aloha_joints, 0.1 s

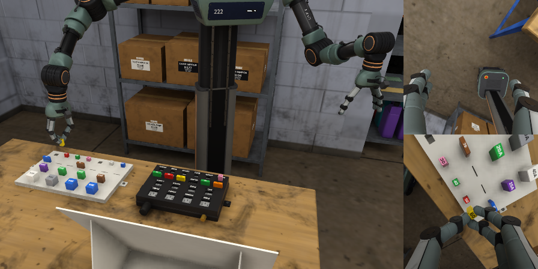R joints -38 75 69 87 -44 32, 260 -709 77, 6 -10 -99, 57 -82 12, 0, tips 0 -9 144, 12 12 147, -12 1 144. L joints 22 20 93 21 -115 91, 510 351 204, 0 0 -100, 0 -100 0, 126, tips 0 75 145, 12 -74 147, -12 -74 147. Torso joints 916. Base. Camera 1396 -466 678, -85 22 -48, 24 97 1
[0.386, 0.352, 1.621, 0.360, -2.004, 1.590, 1.00, 0.000, 0.075, 0.145, 0.012, -0.074, 0.147, -0.012, -0.074, 0.147, -0.655, 1.301, 1.200, 1.512, -0.767, 0.552, 0.00, 0.000, -0.009, 0.144, 0.012, 0.012, 0.147, -0.012, 0.001, 0.144, 0.916, 0.000, 0.000, 0.000]

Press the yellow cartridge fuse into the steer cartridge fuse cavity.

[0.386, 0.351, 1.622, 0.359, -2.005, 1.590, 1.00, 0.000, 0.075, 0.145, 0.012, -0.074, 0.147, -0.012, -0.074, 0.147, -0.680, 1.344, 1.371, 1.407, -0.782, 0.786, 0.00, 0.000, -0.001, 0.141, 0.012, -0.001, 0.142, -0.012, -0.001, 0.143, 0.916, 0.000, 0.000, 0.000]
